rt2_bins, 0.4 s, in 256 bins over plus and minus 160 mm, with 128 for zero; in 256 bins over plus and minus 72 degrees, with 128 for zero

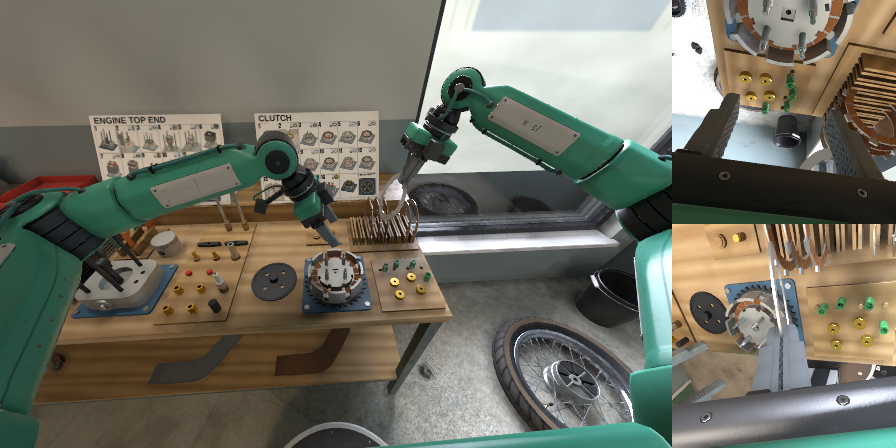R 628 -213 263, 1 37 -93, -2 -93 -37, 1. L 528 -25 195, 0 -47 -88, 100 -1 1, 72. Base. Camera 140 -6 546, 76 -5 -65, -7 -100 0

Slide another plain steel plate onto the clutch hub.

0 95 148 114 156 127 128 255 155 85 152 106 128 128 87 128 128 128
